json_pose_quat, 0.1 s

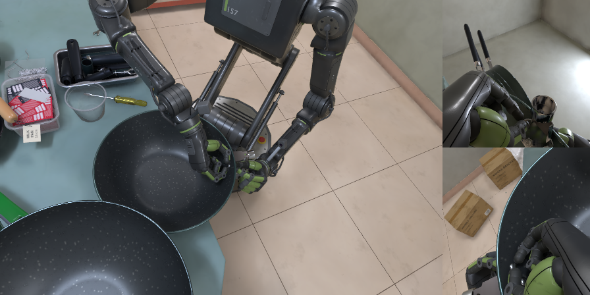R 463 173 82, -43 74 -52, 89 25 -38, 1, tips 18 35 106, 18 59 108, 6 43 73, -10 41 65, -21 39 58. L 450 194 73, 48 -71 51, -65 -68 -33, 0, tips 16 -40 122, 17 -55 123, 7 -43 73, -10 -40 65, -21 -39 59. Camera 849 244 750, -53 -15 -83, -48 86 16
{"right": {"position": [0.463, 0.173, 0.082], "rotation": [0.471, -0.594, -0.637, -0.142], "gripper": 0.001, "thumb": [0.018, 0.035, 0.106], "index": [0.018, 0.059, 0.108], "middle": [0.006, 0.043, 0.073], "ring": [-0.010, 0.041, 0.065], "little": [-0.021, 0.039, 0.058]}, "left": {"position": [0.450, 0.194, 0.073], "rotation": [0.249, 0.383, -0.313, 0.833], "gripper": 0.000, "thumb": [0.016, -0.040, 0.122], "index": [0.017, -0.055, 0.123], "middle": [0.007, -0.043, 0.073], "ring": [-0.010, -0.040, 0.065], "little": [-0.021, -0.039, 0.059]}}

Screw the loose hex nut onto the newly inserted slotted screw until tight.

{"right": {"thumb": [0.017, 0.036, 0.106], "index": [0.018, 0.058, 0.108], "middle": [0.006, 0.044, 0.074], "ring": [-0.010, 0.041, 0.066], "little": [-0.021, 0.039, 0.059]}, "left": {"position": [0.450, 0.193, 0.074], "rotation": [0.283, 0.395, -0.299, 0.821], "gripper": 0.005, "thumb": [0.015, -0.032, 0.124], "index": [0.015, -0.062, 0.125], "middle": [0.007, -0.043, 0.075], "ring": [-0.010, -0.040, 0.066], "little": [-0.021, -0.039, 0.060]}}
